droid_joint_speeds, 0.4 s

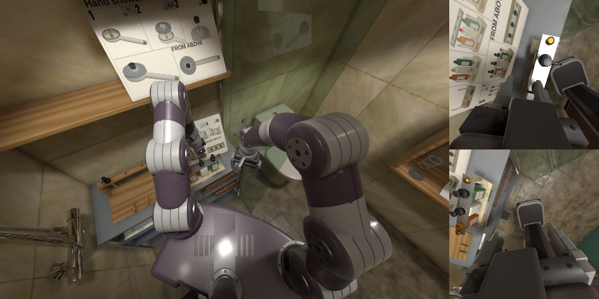R joints -40 21 18 104 0 38 41, 346 55 354, 0 0 -100, 0 -100 0, 94. L joints 24 41 12 113 -112 -5 51, 431 331 232, 22 0 -98, -59 -79 -13, 45. Torso joints 917. Base. Camera 11 27 962, 54 20 -82, 35 -94 0

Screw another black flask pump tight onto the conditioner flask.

[0.00, 0.00, 0.00, 0.00, 0.00, 0.00, 0.00, 0.00, -0.03, 0.21, -0.38, 0.22, 1.06, 0.27, 0.78, 0.52, 0.000, 0.000, 0.000, 0.000]
